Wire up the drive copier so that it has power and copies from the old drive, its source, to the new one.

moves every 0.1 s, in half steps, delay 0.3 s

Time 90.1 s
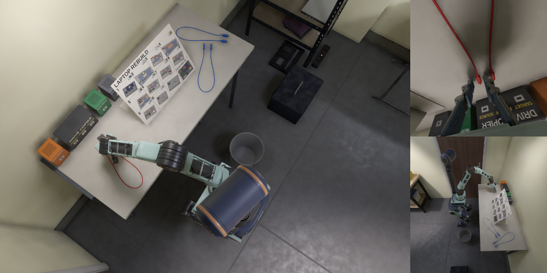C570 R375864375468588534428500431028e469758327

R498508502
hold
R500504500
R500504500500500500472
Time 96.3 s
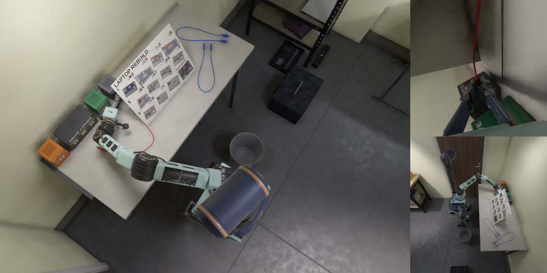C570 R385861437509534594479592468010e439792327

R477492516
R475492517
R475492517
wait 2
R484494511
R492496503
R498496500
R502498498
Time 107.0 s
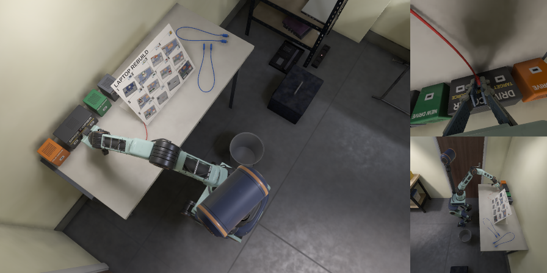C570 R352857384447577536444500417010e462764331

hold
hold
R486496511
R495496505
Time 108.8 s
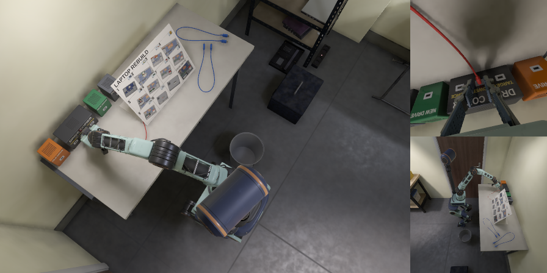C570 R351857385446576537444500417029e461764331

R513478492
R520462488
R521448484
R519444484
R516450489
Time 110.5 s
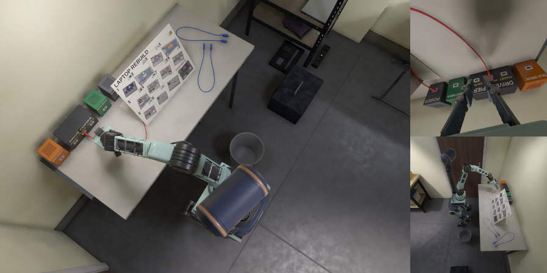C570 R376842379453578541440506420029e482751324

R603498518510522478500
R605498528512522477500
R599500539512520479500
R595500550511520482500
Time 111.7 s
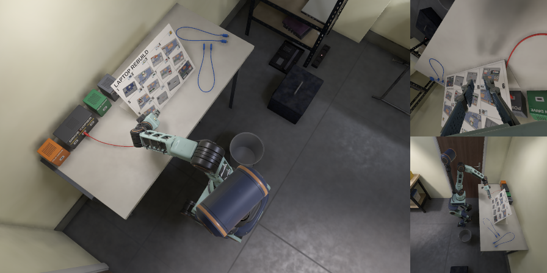C570 R437842406505574567422545456029e500745323

R564502584507512507500
R565502586508512509500
R563502586506512511500
R558502585504512513500
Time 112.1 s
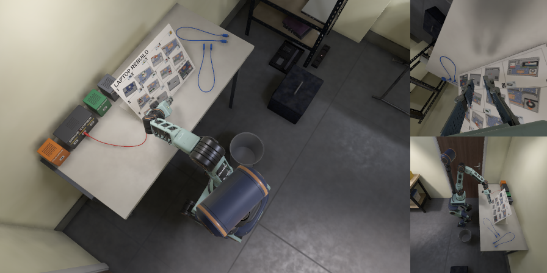C570 R452842424510570571417545468029e500745326

R559502589505510517500
R557502587504510520500
R557502589502510522500
R551504588500510522500
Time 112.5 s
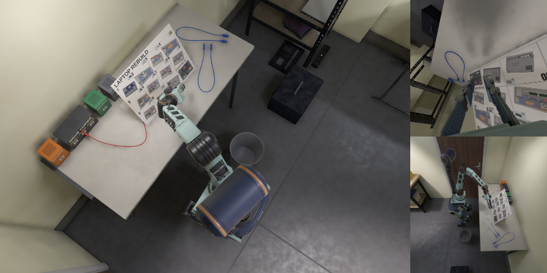C570 R466843443511568572410538477029e497746330

R548504585498508525500
R543504582498508525500e515512560
R539502578498506523500e524514563
R532504575498504521500e537514566
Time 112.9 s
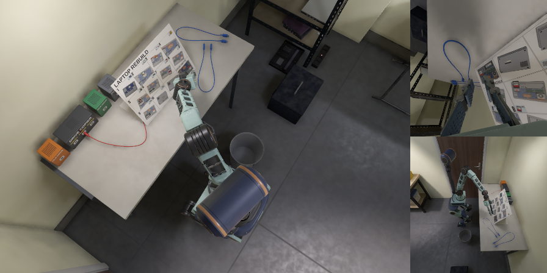C570 R478844462505569572404523485029e494748339

R535504579499504518500
R534506587499502516500
R532508596498502513500
R527508601
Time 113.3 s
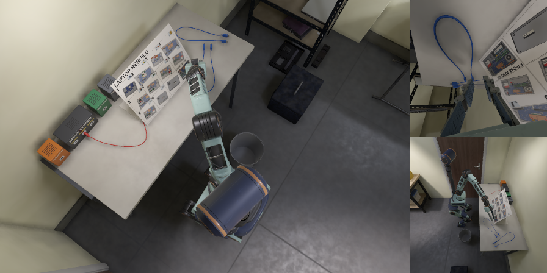C570 R487845479498570571401507490029e499751353

R514512599
R508512590
R504510579
R499508561
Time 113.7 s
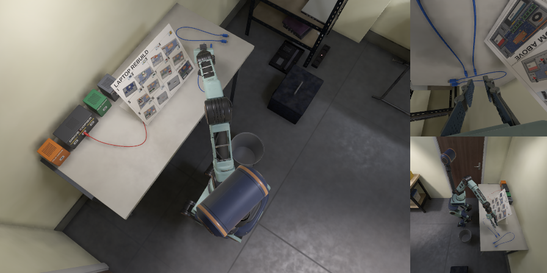C570 R494846501494571570400500491029e509758371

R500506543
R497502519
hold
hold
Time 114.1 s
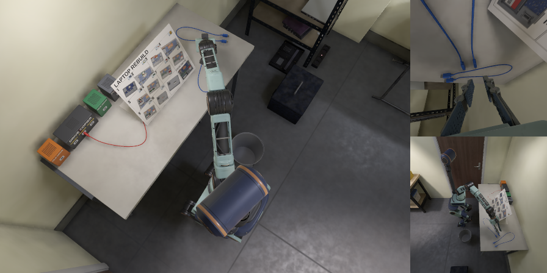C570 R496848516494571570400500491029e511769384

hold
R500514500511498502500
R502530500521498502500
R504544499527498503500
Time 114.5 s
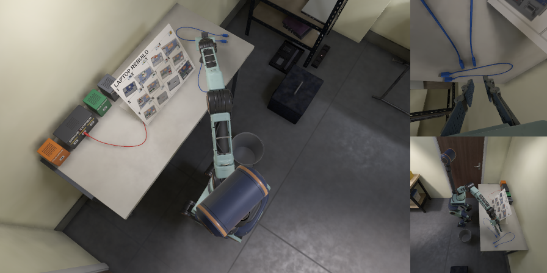C570 R496848518494571570400500491029e511771386

R504548497531496504500
R503550495525498504500
R502542498514498501500
R500532498
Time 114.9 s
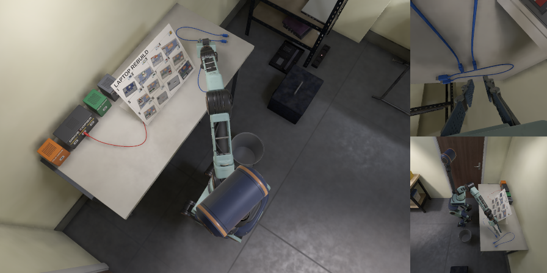C570 R496855518491558581401500489029e510771385

R502526500502500500500
hold
R498506500
hold
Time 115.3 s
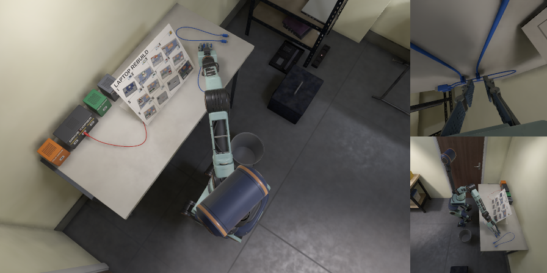C570 R497864517490550586401500488029e509774388

R500500500
hold
R500502500
R500508498
R500508498
R500506498
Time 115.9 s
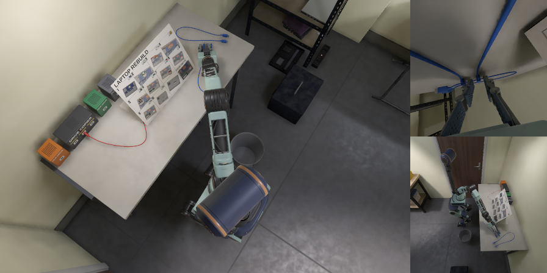C570 R496865517490550586401500488029e508775389

hold
hold
R500502500498500500472
hold
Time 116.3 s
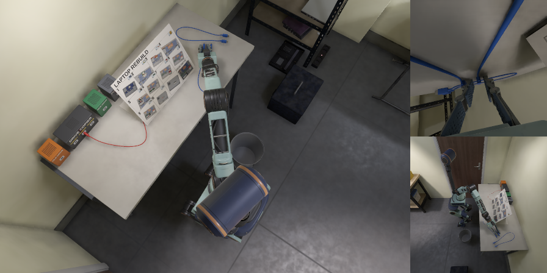C570 R496866517490550586401500488029e508775389

R498502498500500500500
hold
hold
hold
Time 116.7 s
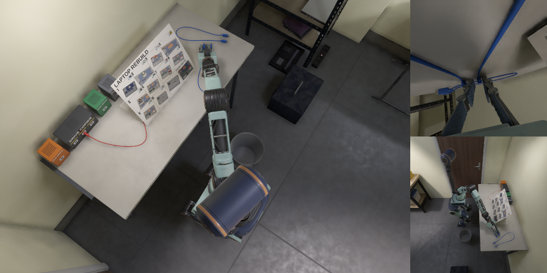C570 R497866517490550586401500488017e508775389

R502498500
R502480491
R503458481
R502440465
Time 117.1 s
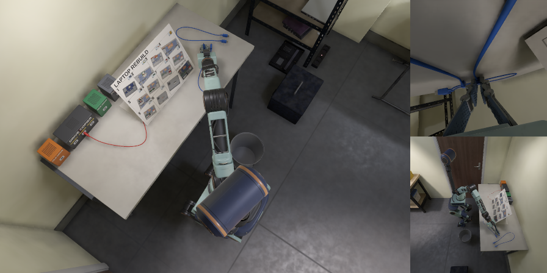C570 R496866516490550586401500488009e507775389

R499434451
R497448427
R493468406
R487490397
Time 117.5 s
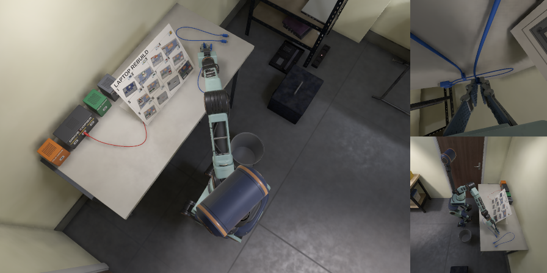C570 R497859512490550586401500488009e508769383

R481504396500498500500
R473510397500492502500
R466508403502486502500
R461506410504476501500
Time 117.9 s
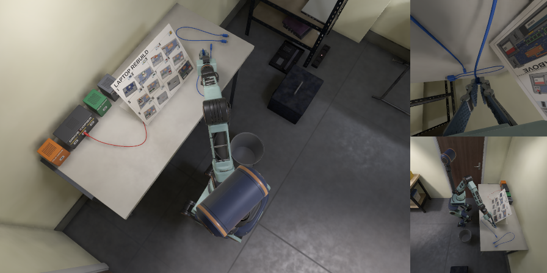C570 R495851493490550586401500488009e507757368

R456504415504466501500
R460502426505464503500
R461502434503462504500
R462502438501460504500
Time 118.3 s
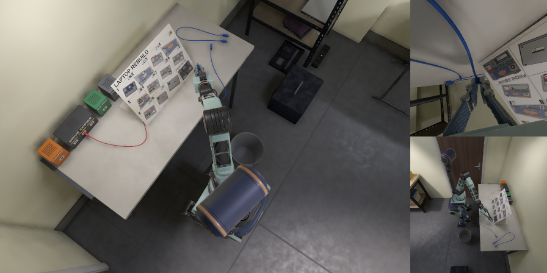C570 R488852472480547586403500478009e509751357

R462500436499460504500
R457500433497460505500
R457500431494462503500
R454500427492462501500
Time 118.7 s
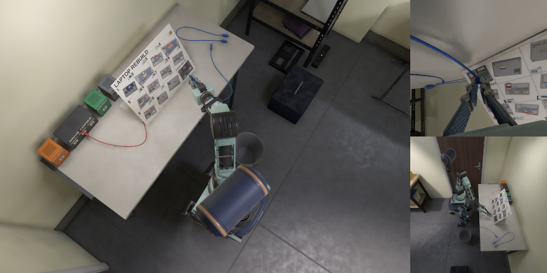C570 R479852456457545578412499452009e515749353

R451500424490462502500
R449500424488466502500
R445500423486466503500
R442500419482468501500
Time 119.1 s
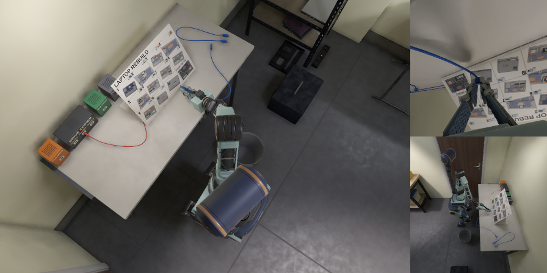C570 R469852439434547559432495427009e518747348

R440498417480472500500
R436498418478476500500
R434500419476478502500
R435500420474482503500
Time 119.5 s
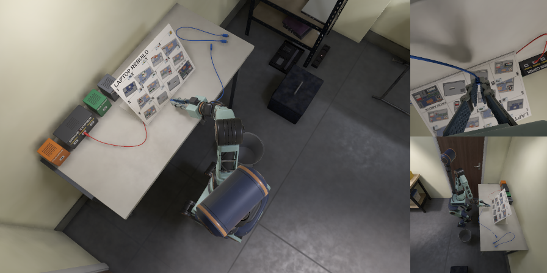C570 R458852423423551539449486415009e518746345

R433498421472486503500
R429498422470490503500
R429500426470494503500
R430500427469498506500
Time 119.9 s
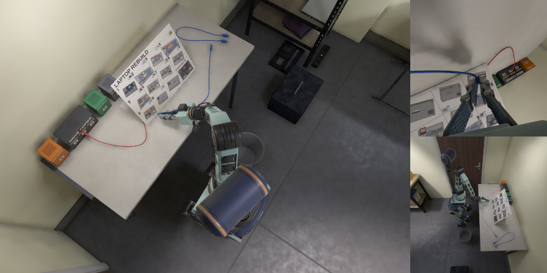C570 R442852403418555514464468412009e515745341

R430498429467502508500
R431498433467504508500
R431500435465506510500
R432500441466510512500
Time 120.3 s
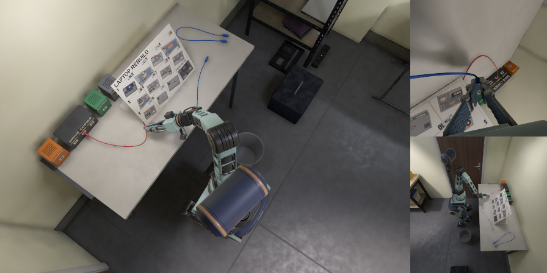C570 R428852389416554500468450420009e512745341

R435500445468512512500
R438498448470512512500
R439498454470514514500e474516533
R439498458470516516500
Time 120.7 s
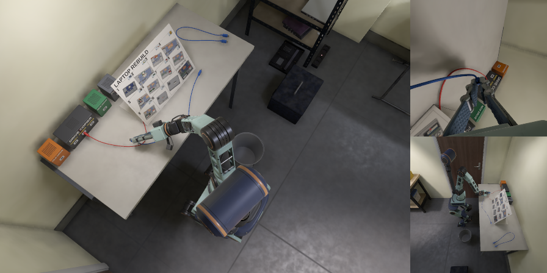C570 R413852374412547491469429437009e508747345

R440498462470516516500
R441500466471516518500
R440498474473518517500
R438498481475518517500
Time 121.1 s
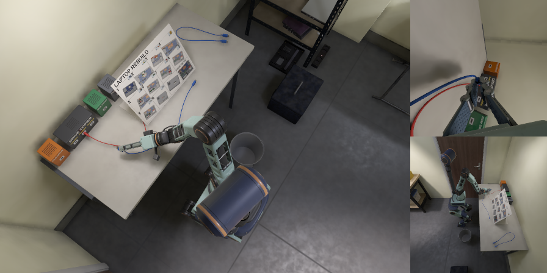C570 R399851364407535491472413459009e501750351

R433498488475518519500
R423500504475520519500
R414502520477518518500
R408510531482514513500
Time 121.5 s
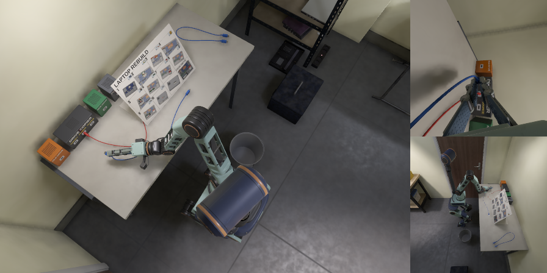C570 R385851358402521497480404482009e490757359

R412520539489510508500
R424530540
R440534537
R458528528500500500500
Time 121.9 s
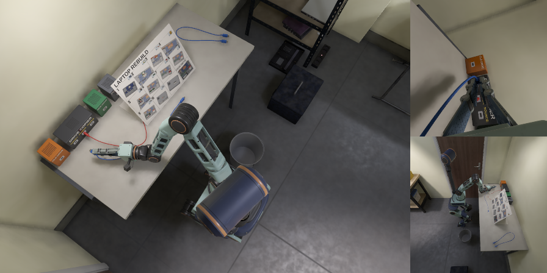C570 R367852361401508507492400501009e476769368

R473520521
R486510513
hold
hold
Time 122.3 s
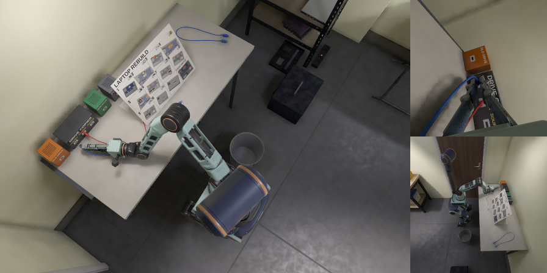C570 R353858369401507509493400503009e468780373

hold
R493502507
R488502512500498502500
R488504510
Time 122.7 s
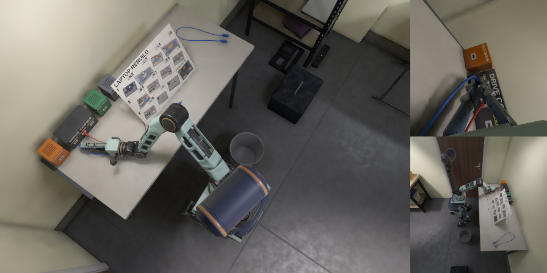C570 R351860370401507509493400503009e467781374

R489504508
R489502506
R491500506
R493502505
